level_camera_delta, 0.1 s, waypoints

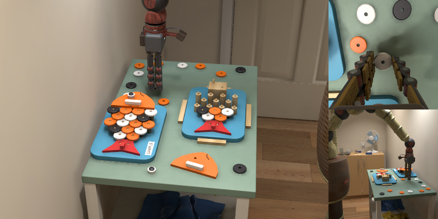R -37 840 1456, -1 100 0, 15 0 99, 34. Base. Camera 1669, -1 55 84, 100 2 0

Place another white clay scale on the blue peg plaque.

R567460444500499499495 B501500500
